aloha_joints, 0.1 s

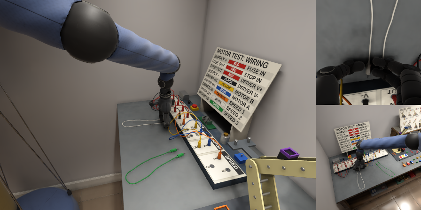R joints 64 24 -89 63 -65 -13 51, 878 -136 5, 4 10 -99, 28 95 11, 18, tips 0 -21 159, 15 19 159, -15 20 160. Torso joints 934. Base. Camera 543 -840 538, 34 81 -47, 92 -39 0
[1.126, 0.410, -1.560, 1.093, -1.128, -0.231, 0.891, 0.12, 0.000, -0.021, 0.159, 0.015, 0.019, 0.159, -0.015, 0.020, 0.160, 0.934, 0.000, 0.000, 0.000]

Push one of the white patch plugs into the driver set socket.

[1.124, 0.407, -1.563, 1.087, -1.125, -0.234, 0.889, 0.07, 0.000, -0.016, 0.159, 0.015, 0.015, 0.160, -0.015, 0.016, 0.161, 0.933, 0.000, 0.000, 0.000]
